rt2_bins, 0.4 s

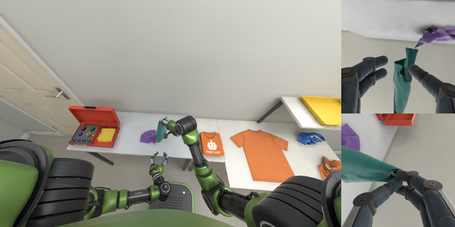R 480 87 336, 56 69 -45, 27 36 89, 0, tips 0 -1 145, 12 5 148, -12 -1 145. L 344 99 115, 95 -8 -31, 9 100 0, 34, tips 0 26 145, 12 -25 147, -12 -25 147. Base. Camera 105 7 951, 59 5 -81, 8 -100 0

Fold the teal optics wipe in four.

0 128 128 128 128 128 128 255 128 128 128 128 128 128 128 128 128 128 128 128 128 128 128 186 128 128 128 128 128 128 128 128 128 128 128 128
